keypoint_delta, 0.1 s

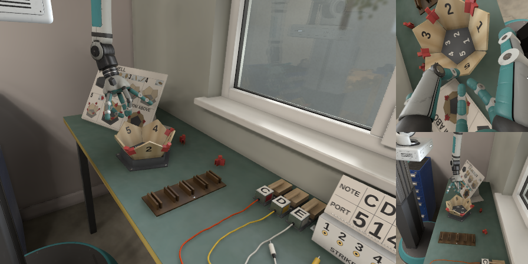R -266 337 919, 38 89 -25, -69 45 56, 22, tips 0 -21 145, 100 -32 139, 11 14 145, -12 15 146, -107 -34 135. Base. Camera 486, 3 40 92, 100 -7 0

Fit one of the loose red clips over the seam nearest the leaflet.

R545481517491500487500501511t500498501i511496492m501502501r499502501l495498495 B500500500
